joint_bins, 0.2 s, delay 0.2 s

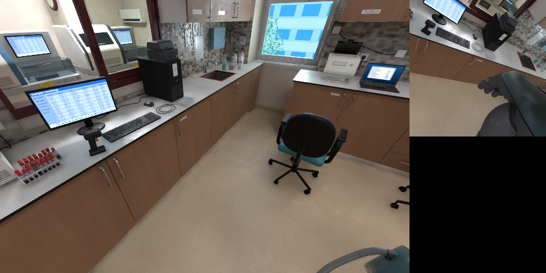R joints 13 137 35 74 131 -102 13, 321 -323 720, 0 0 -100, 100 0 0, 96, tips 15 -12 123, 21 106 124, 4 106 125, -13 107 122, -28 104 102. Torso joints 895. Base. Head -29 35. Camera 130 -50 653, 71 -39 -58, -48 -88 0

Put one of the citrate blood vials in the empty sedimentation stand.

128 128 128 128 128 128 128 255 128 128 128 128 128 128 128 128 128 128 128 128 128 128 128 128 99 158 120 128 128
